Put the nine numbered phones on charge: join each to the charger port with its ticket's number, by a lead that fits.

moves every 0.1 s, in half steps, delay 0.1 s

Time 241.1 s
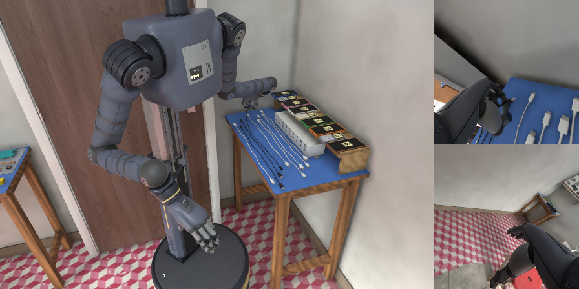C533 R476658387500600500587500451096t515488623i521606624m504606625r487607622l472604602e398627450 L539685634492599510590511459000t517459604i518442608m506455563r490457556l478458551e503627569

L540494468504540501500
L540498468504540501500
L540502466504538501500e476500497
L540504466506538501500
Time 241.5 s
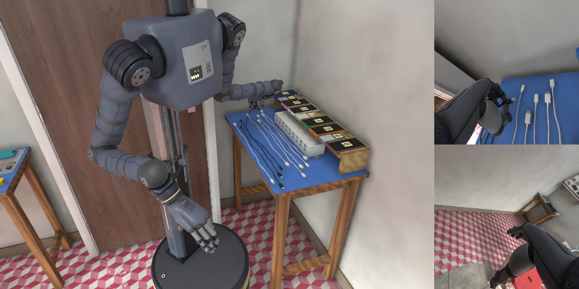C533 R476658387500600500587500451096t515488623i521606624m504606625r487607622l472604602e398627450 L547683627495599515575514435000t517459604i519442608m506455563r490457556l478458551e498628566

L540506468506538501500
L538512467504538501500
L536518469504540499500
L530530474504540499500
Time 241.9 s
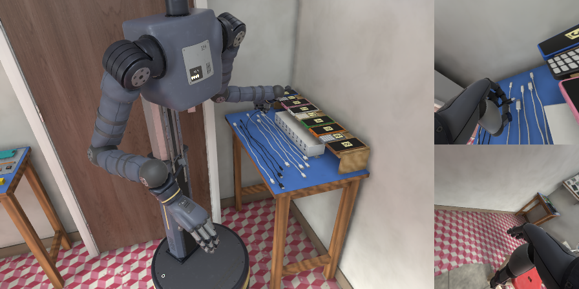C533 R476658387500600500587500451096t515488623i521606624m504606625r487607622l472604602e398627450 L556685620498598520553517417000t517459604i519442608m506455563r490457556l478458551e494628566

L525538481504538501500
L517546487502532500500e490494508
L514546493502524500500e498490518
L515534497502514498500e509490523
